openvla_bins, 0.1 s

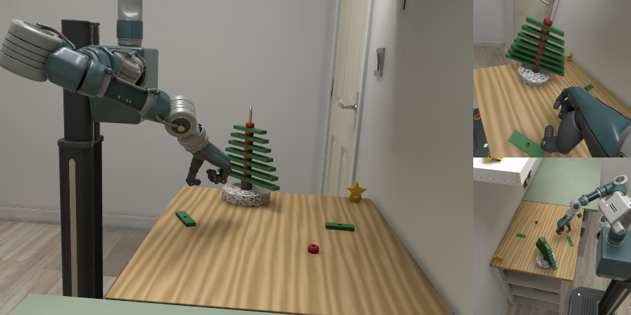R -73 70 1186, -18 88 43, 88 -5 48, 22, tips 17 21 107, 17 73 108, 7 44 74, -10 41 66, -21 39 59. Base. Camera 409, 5 -98 -21

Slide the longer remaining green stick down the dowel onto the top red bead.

117 140 129 128 132 129 58 128 128 128 128 128 128 128 128 128 128 128 128 128 128 128 128 128 128
